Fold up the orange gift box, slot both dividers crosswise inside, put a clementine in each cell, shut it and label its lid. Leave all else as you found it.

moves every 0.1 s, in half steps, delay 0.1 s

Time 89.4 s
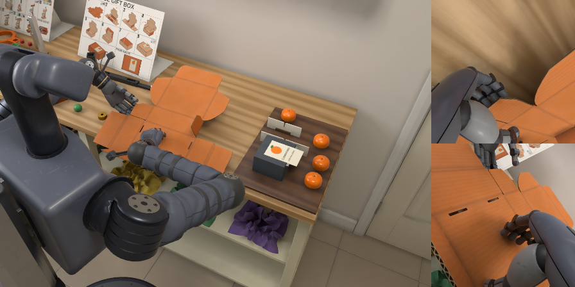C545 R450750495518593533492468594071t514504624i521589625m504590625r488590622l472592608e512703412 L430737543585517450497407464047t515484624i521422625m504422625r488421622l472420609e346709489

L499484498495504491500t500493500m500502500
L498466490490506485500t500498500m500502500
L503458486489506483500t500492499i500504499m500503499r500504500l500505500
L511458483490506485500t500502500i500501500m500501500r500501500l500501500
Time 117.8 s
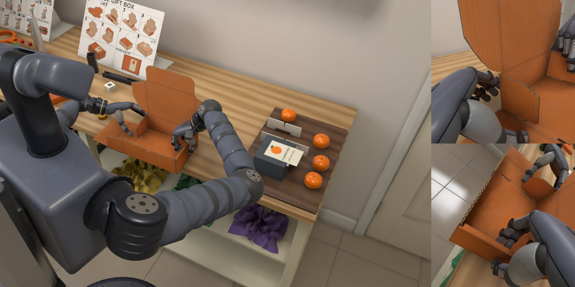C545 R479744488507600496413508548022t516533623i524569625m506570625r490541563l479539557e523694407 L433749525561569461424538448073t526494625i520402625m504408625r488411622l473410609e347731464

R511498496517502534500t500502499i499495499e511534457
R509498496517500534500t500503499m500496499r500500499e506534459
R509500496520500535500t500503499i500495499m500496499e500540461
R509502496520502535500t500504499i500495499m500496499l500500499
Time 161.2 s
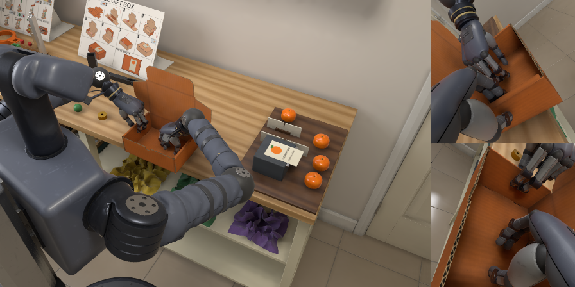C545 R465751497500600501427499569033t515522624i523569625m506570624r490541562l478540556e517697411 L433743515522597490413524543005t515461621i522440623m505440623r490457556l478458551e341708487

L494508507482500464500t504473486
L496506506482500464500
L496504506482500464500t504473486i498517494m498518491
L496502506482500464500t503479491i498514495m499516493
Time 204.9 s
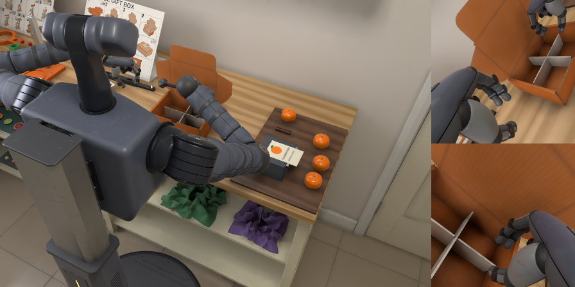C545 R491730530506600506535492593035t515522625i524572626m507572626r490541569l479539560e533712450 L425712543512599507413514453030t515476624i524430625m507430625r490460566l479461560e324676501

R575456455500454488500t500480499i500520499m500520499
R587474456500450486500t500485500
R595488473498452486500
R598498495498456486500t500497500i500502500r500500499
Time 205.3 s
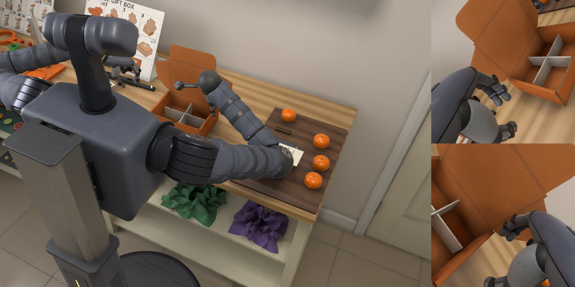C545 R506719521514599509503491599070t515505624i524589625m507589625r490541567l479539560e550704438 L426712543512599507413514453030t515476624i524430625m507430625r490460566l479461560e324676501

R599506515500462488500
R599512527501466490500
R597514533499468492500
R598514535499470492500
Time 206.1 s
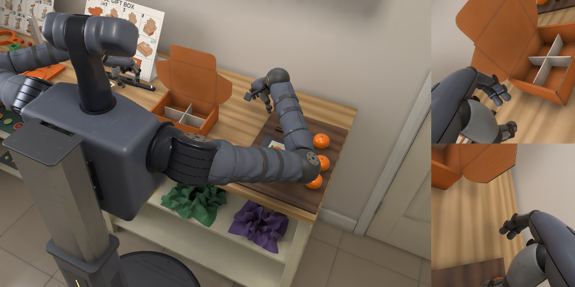C545 R550723531523596517452496588074t515502624i524591625m507591625r490541566l479539560e562693426 L425712543512599507413514453030t515476624i524430625m507430625r490460566l479461560e324676501

R596516535501470490500
R589514532501472490500
R555508519501482494500
R519502505
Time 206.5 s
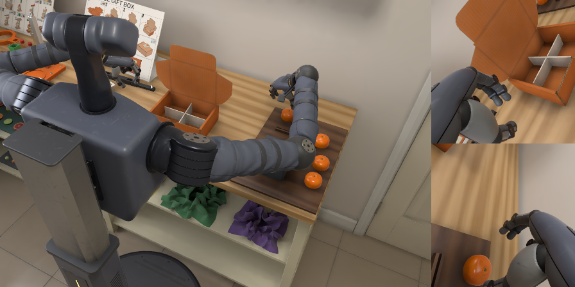C545 R571727539524594523433499575074t515502624i524591625m507591625r490541566l479539560e559690436 L426712543512599507413514453030t515476624i524430625m507430625r490460566l479461560e324676501

R502500498500500498500
hold
R502506500
R506536503
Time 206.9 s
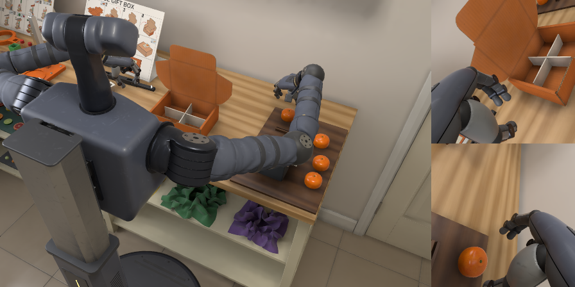C545 R573727540525594524431500573074t515502624i524591625m507591625r490541566l479539560e558689438 L425712543512599507413514453030t515476624i524430625m507430625r490460566l479461560e324676501

R509564507
R509564507
R507550505
R507540505
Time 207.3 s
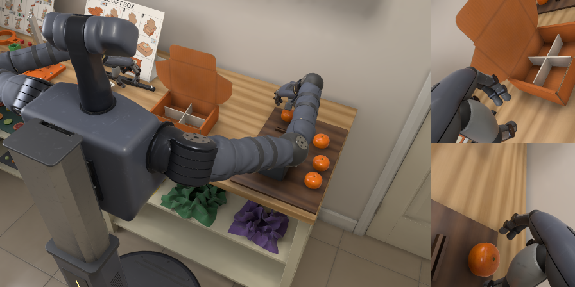C545 R575738541525594523431500573074t515502624i524591625m507591625r490541566l479539560e555693440 L426712543512599507413514453030t515476624i524430625m507430625r490460566l479461560e324676501

R505536503
R502522502
hold
hold
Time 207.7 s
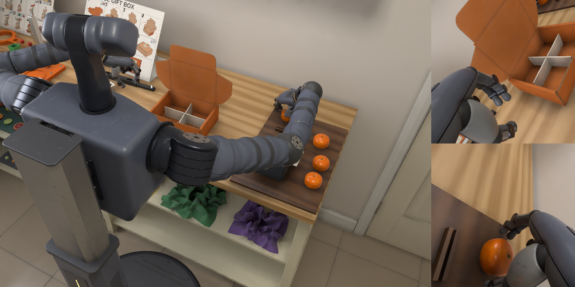C545 R576745542525594523432500573074t515502624i524591625m507591625r490541566l479539560e553695442 L425712543512599507413514453030t515476624i524430625m507430625r490460566l479461560e324676501

hold
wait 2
R502498500
hold
hold
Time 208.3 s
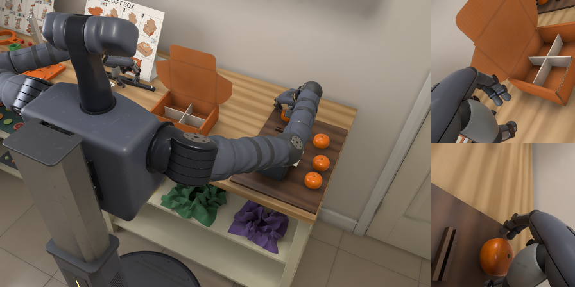C545 R576745542525594523432500573074t515502624i524591625m507591625r490541566l479539560e553695442 L426712543512599507413514453030t515476624i524430625m507430625r490460566l479461560e324676501

hold
Rt500506500i500494500m500495500
hold
Rt500506500i500494500m500495500
Rt500505500i500494500m500495500
Rt500505500i500494500m500495500
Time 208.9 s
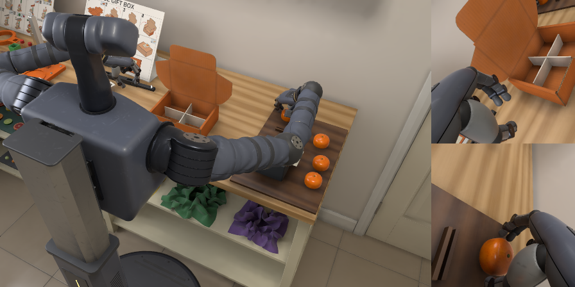C545 R576745542525594523432500573063t515508624i524585625m507586625r490541566l479539560e553695442 L425712543512599507413514453030t515476624i524430625m507430625r490460566l479461560e324676501

Rt500505500i500494500m500495500
Rt500504500i500495500m500495500
Rt500499500i500499500m500495500
Rt500499500i500501500m500495500
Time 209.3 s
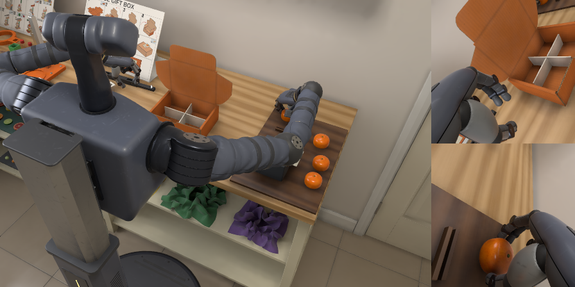C545 R576745542525594523432500573052t515512624i524579625m507580625r490541566l479539560e553695442 L425712543512599507413514453030t515476624i524430625m507430625r490460566l479461560e324676501

Rt500502500i500499500m499500500
Rt500509500i499497500m500499500r500500498l500500499
Rt501513499i499494500m500497499r500500497l501500497
Rt501512499m500495499r500500497
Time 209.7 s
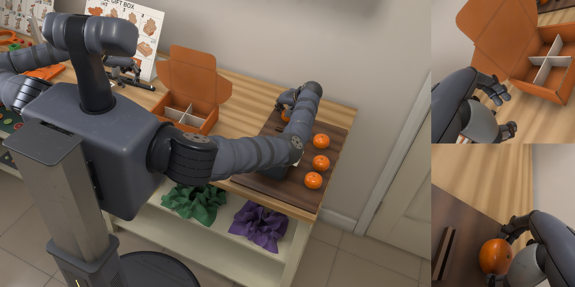C545 R576745542525594523432500573051t515512624i524578625m506579625r490541566l479539559e553695442 L425712543512599507413514453030t515476624i524430625m507430625r490460566l479461560e324676501

Rt501512498i500493499m500493498r500500497l501501497
Rt500512499i500492499m500493499r500500497
Rr500500497l500500498
Rr500500497l500500498
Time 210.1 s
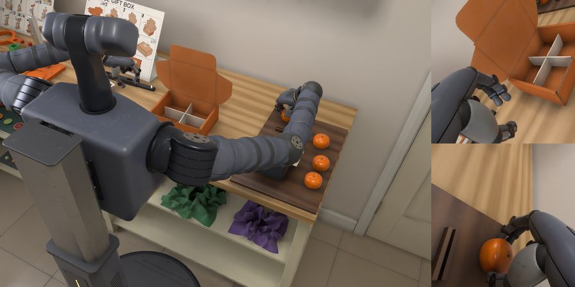C545 R576745542525594523432500573048t515514624i524577625m507578625r490541562l479540556e553695442 L425712543512599507413514453030t515476624i524430625m507430625r490460566l479461560e324676501

R497486496
R495458495i499494500m500495499r500501497l500501498
R491432491e525474478
R482414486
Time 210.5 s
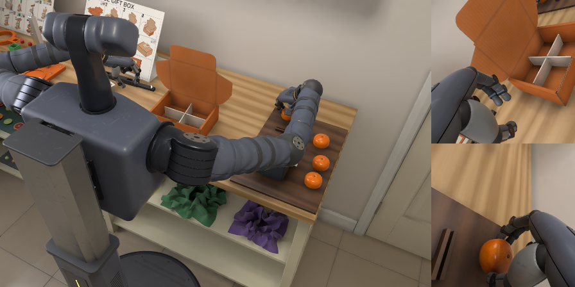C545 R575741541525594523431500573048t515514625i524577625m507577625r490541559l479540553e554694441 L426712543512599507413514453030t515476624i524430625m507430625r490460566l479461560e324676501

R461420479t501512499i499494499r499501498l500501499
R431446471
R408470464500502500500
R400482461
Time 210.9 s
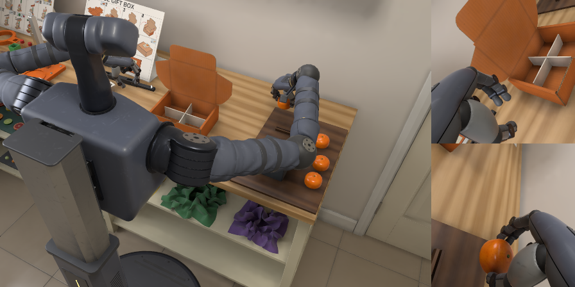C545 R566725537525594524432500573048t515514625i524577626m507577625r490542556l478541552e560690433 L425712543512599507413514453030t515476624i524430625m507430625r490460566l479461560e324676501

R398484463502502500500
R398486463
R398488463500500500500
R400488463500502500500
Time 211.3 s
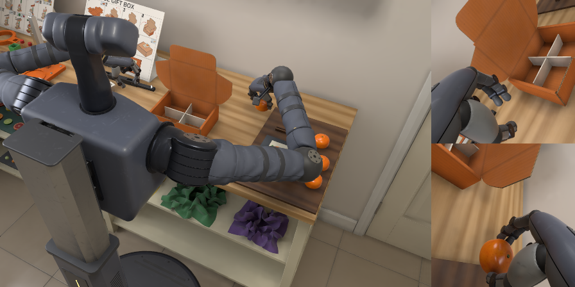C545 R544721528527593524433500574048t515514625i524577626m507577625r490542556l478541551e563692425 L426712543512599507413514453030t515476624i524430625m507430625r490460566l479461560e324676501

R398488465500502500500
R397488470500502500500
R397492482
R397498500500502500500
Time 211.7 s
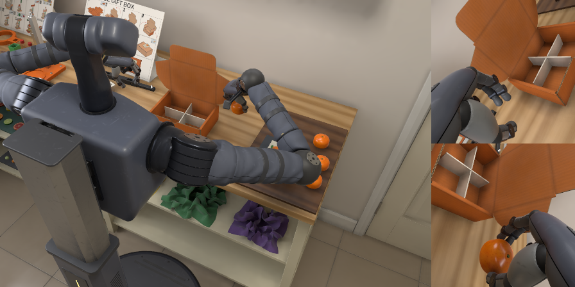C545 R522719521528593524434500575048t515514625i524577626m507577625r490542556l478541551e561694425 L426712543512599507413514453030t515476624i524430625m507430625r490460566l479461560e324676501

R400502524
R405508545500500498500
R409512559502500498500
R414514564502502500500
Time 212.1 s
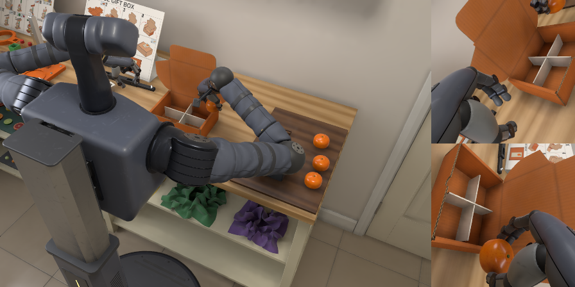C545 R500719525528593524435500576048t515514625i524577626m507577625r490542556l478541551e553698440 L426712543512599507413514453030t515476624i524430625m507430625r490460566l479461560e324676501

R416514564502502500500
R416514564
R420520563e430496562
R425528559502502500500
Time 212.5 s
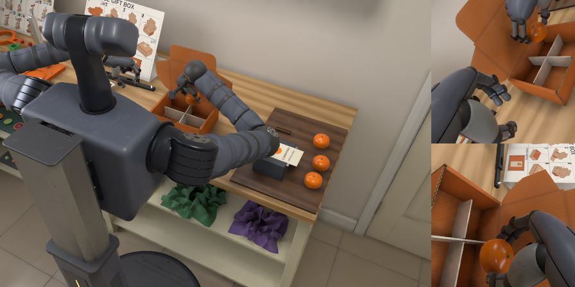C545 R480723539529592524436501577048t515514625i524577626m507577625r490542556l478541551e537700457 L426712543512599507413514453030t515476624i524430625m507430625r490460566l479461560e324676501

R445544544
R473564522
R495570505
R504562499
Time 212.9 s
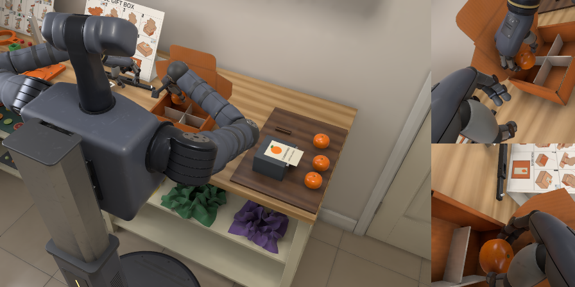C545 R468732549530592524436501577048t515514625i524577626m507577625r490542556l478541551e525702464 L425712543512599507413514453030t515476624i524430625m507430625r490460566l479461560e324676501

R504552499
R500548498t502512499m499495499r500501500l500501499
R500534500
R500514500
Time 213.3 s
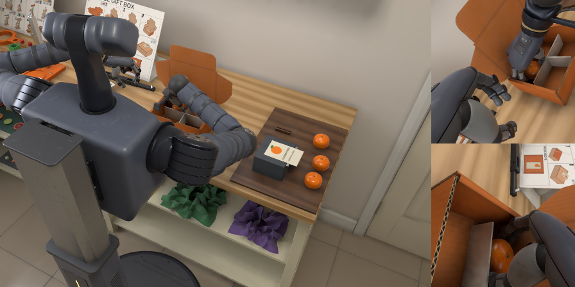C545 R468745549530592524436500577048t515514625i524577626m506577625r490542556l478542551e523708461 L425712543512599507413514453030t515476624i524430625m507430625r490460566l479461560e324676501

hold
hold
hold
Rt501506499i500497499m500497499
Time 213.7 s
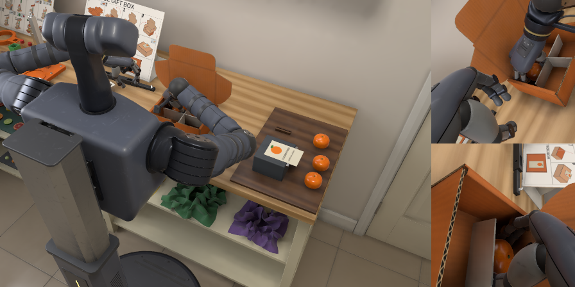C545 R468746549530592525436500577048t515514625i523577626m506577625r490543556l478542551e523709460 L425712543512599507413514453030t515476624i524430625m507430625r490460566l479461560e324676501

Rt501500500i500501500m500500501
Rt500499500i500502500m500502500
Rt500498500i500503500m500503500
Rt500498500i500502500
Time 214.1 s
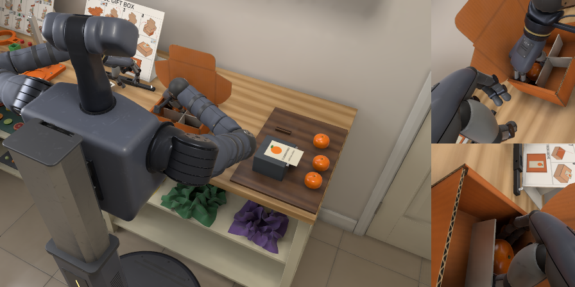C545 R468747549530592525436500577051t515512625i523578625m506578626r490543556l478542551e523709460 L425712543512599507413514453030t515476624i524430625m507430625r490460566l479461560e324676501

hold
R500500500m500501500
hold
Rt500501500
Rm500501499
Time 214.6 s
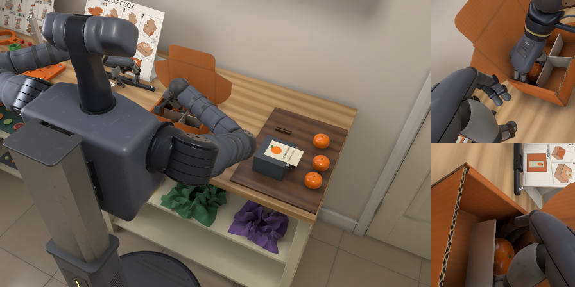C545 R468747549530592525436500577055t515510625i523580625m506580626r490543556l478542551e523709460 L425712543512599507413514453030t515476624i524430625m507430625r490460566l479461560e324676501

hold
R500492500
R500462500m500501500
R500430500
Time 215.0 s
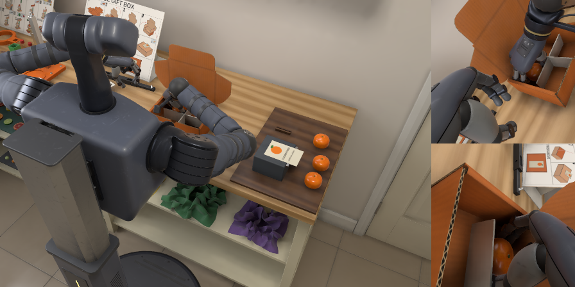C545 R468745549530592524436500577055t515511625i523580625m506581625r490543556l478542551e523709460 L425712543512599507413514453030t515476624i524430625m507430625r490460566l479461560e324676501

R504410497i500501500r500499502l501498502
R514410488t500495500i500507500m500506500r500497504l500499503e524458515
R544430468498500500500t500491500i500511500m501511500r500498506l501497504
R570456448496498503500r500499504l501499505
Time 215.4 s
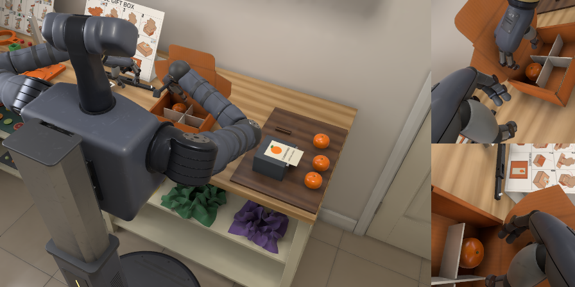C545 R471727547530592525436500577061t515508625i524585626m506585625r490541559l478541553e527701464 L425712543512599507413514453030t515476624i524430625m507430625r490460566l479461560e324676501

R582474438497498505500l500500503
R584484434497500505500r500500502l500500503
R584486434495498505500r500500502
R584486436495498505500r500500502
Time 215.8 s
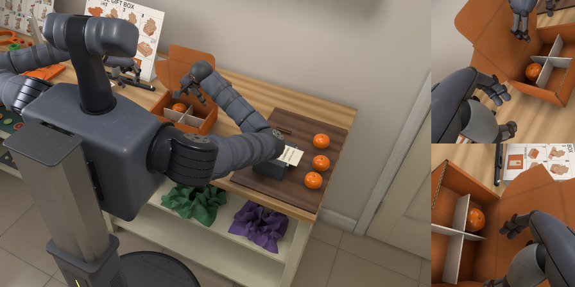C545 R488721533527594523435500576075t515502625i524591625m507592625r490540563l478539558e542700452 L426712543512599507413514453030t515476624i524430625m507430625r490460566l479461560e324677501

R586488438r500500502l501500501
R591490441494500503500r500500502l501500501
R596494451495498505500
R600500460495498505500l500500501
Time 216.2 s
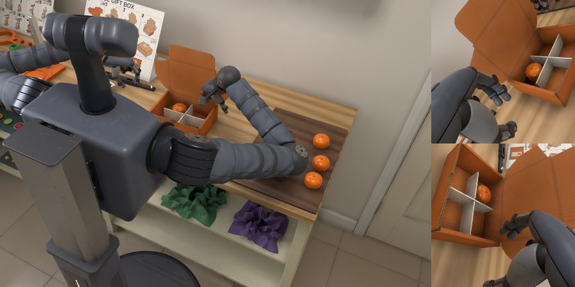C545 R508718520524595521435500576075t515502625i524591625m507592625r490540566l479539559e556697435 L426712543512599507413514453030t515476624i524430625m507430625r490460566l479461560e324677501

R601504472
R604508480496498503500
R605510484497498505500
R605510486497500505500
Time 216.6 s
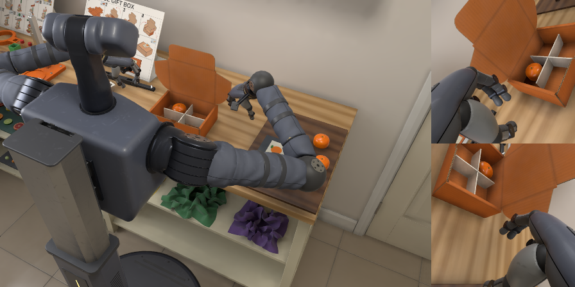C545 R531719514521596518433500575075t515502625i524591625m507592625r490540566l479539560e564693419 L425712543512599507413514453030t515476624i524430625m507430625r490460566l479461560e324677501

R607510485496500503500
R607510485496498503500
R605512488496498503500e508484483
R605512488496500503500
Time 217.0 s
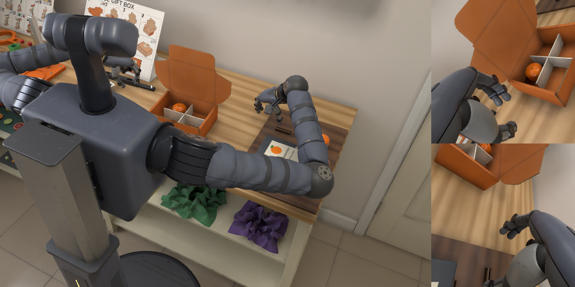C545 R554722511518597516433500574075t515502625i524591625m507592625r490540566l479539560e566690410 L425712543512599507413514453030t515476624i524430625m507430625r490460566l479461560e324677501

R605510486496500503500
R605510486496498503500
R605510488498498502500
R605510488498500502500
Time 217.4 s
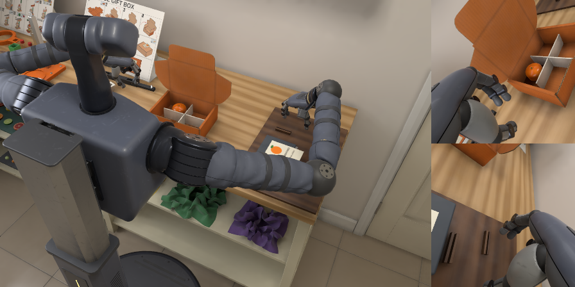C545 R578724507515598514432500573075t515502625i524591625m507592625r490540566l479539560e567688410 L426712543512599507413514453030t515476624i524430625m507430625r490460566l479461560e324677501

R605510486496500503500
R595510487496498503500
R554506493
R516502498
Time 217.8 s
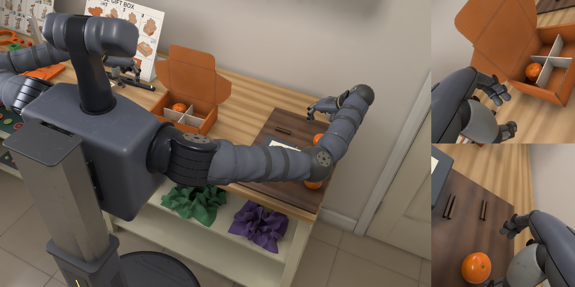C545 R599726505512599512431499573075t515502625i524591625m507592625r490540566l479539560e566686420 L426712543512599507413514453030t515476624i524430625m507430625r490460566l479461560e324677501

hold
hold
R505536505
R511568509
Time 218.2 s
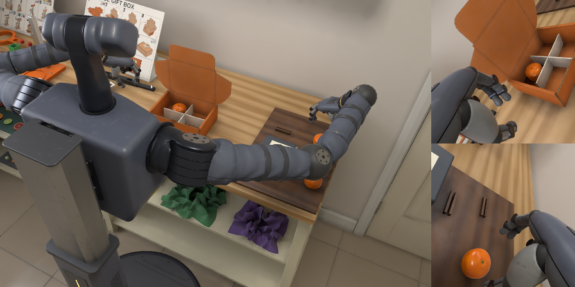C545 R600727505513598512431500573075t515502625i524591625m507592625r490540566l479539560e566685421 L425712543512599507413514453030t515476624i524430625m507430625r490460566l479461560e324677501

R509566509
R507548505
R502540502
R502536502
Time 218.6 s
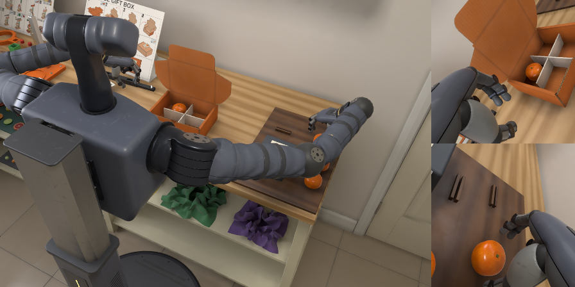C545 R601741506512599512431500573075t515502625i524591625m507592625r490540566l479539560e563689426 L426712543512599507413514453030t515476624i524430625m507430625r490460566l479461560e324677501

R502522502
hold
hold
hold
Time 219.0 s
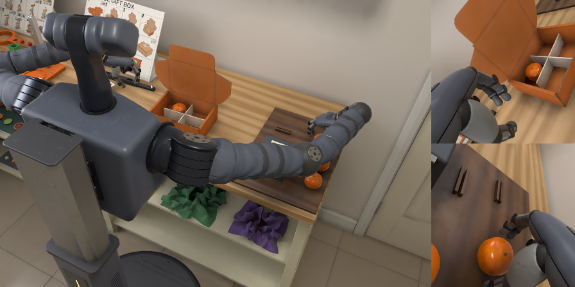C545 R602745506513598512431500573075t515502625i524591625m507592625r490540566l479539560e562690428 L426712543512599507413514453030t515476624i524430625m507430625r490460566l479461560e324677501

hold
Rt500503500i500496500m500496500
Rt500504500i500495500m500495500
Rt500504500i500495500m500495500
Rt500504500i500495500m500495500
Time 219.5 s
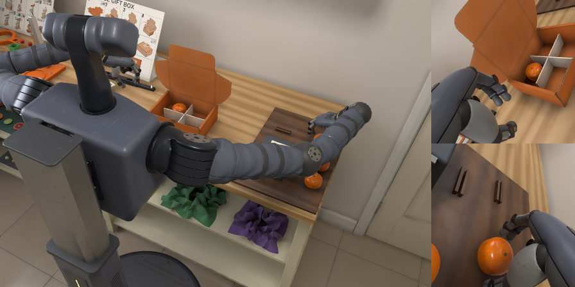C545 R602745506513598512431500573069t515504625i523588625m507589625r490540566l479539560e562690428 L426712543512599507413514453030t515476624i524430625m507430625r490460566l479461560e324677501

Rt500504500i500495500m500495500
Rt500504500i500495500m500495500
Rt500504500i500495500m500495500
Rt500504500i500495500m500495500
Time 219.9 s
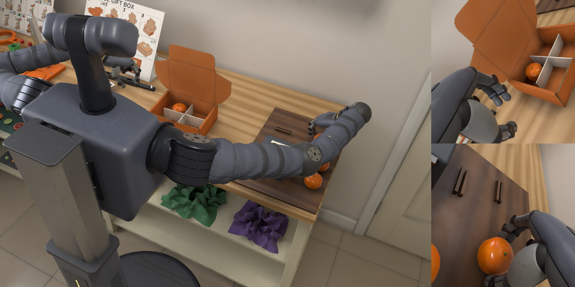C545 R602744506513598512431500573059t515509625i523582625m506583625r490540566l479539560e562690428 L426712543512599507413514453030t515476624i524430625m507430625r490460566l479461560e324677501

Rt500504500i500495500m500495500
Rt500504500i501500500m500495500
Rt500499500i500501500m500495500
Rt500501500i500498500m499500500
